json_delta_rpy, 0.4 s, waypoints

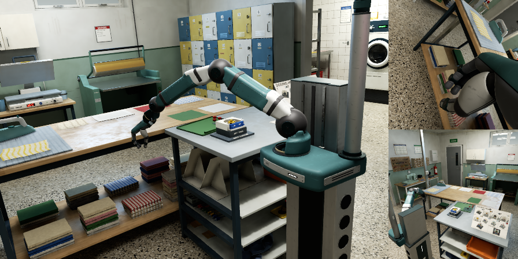R 461 -591 109, -9 -8 -99, 67 -74 0, 17, tips 15 31 124, 24 63 125, 7 63 125. Base. Camera 905 856 624, -44 -85 -29, -88 48 -8

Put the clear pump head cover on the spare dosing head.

{"arm": {"position": {"x": -0.1, "y": -1.0, "z": -0.5}, "rotation": {"roll": 0.1, "pitch": 0.0, "yaw": 0.0}, "thumb": {"thumb_x": 0.2, "thumb_y": -0.1, "thumb_z": 0.0}, "index": {"index_x": 0.0, "index_y": 0.1, "index_z": 0.0}, "middle": {"middle_x": 0.0, "middle_y": -0.8, "middle_z": 0.0}}, "base": {"forward": 113.8, "left": -12.0, "turn_left": -12.5}}
